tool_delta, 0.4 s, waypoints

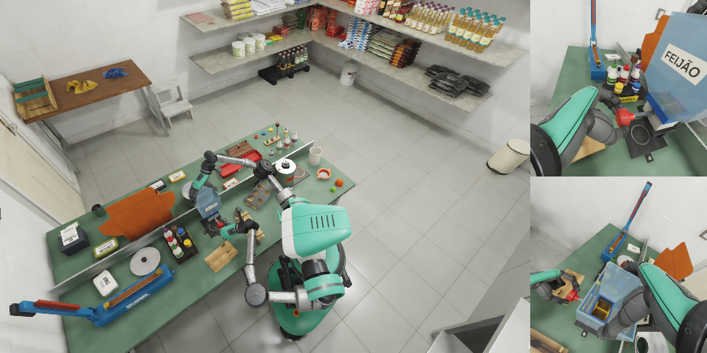R -312 1061 742, 14 97 -18, -76 -1 -65, 96, tips 19 -19 120, 21 113 119, 4 112 121, -13 111 119, -28 111 97. L -241 1228 653, -46 67 57, 78 1 62, 29, tips 15 -25 124, 24 -70 125, 7 -69 125, -10 -43 56, -22 -42 51. Base. Camera 2216, 0 77 64, 100 -1 0

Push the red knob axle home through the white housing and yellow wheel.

R497502511500501501500t498539506i500479505m500492501r500493502l500497502 L504500505502500502484t507458481i497527491m499520492 B500500500
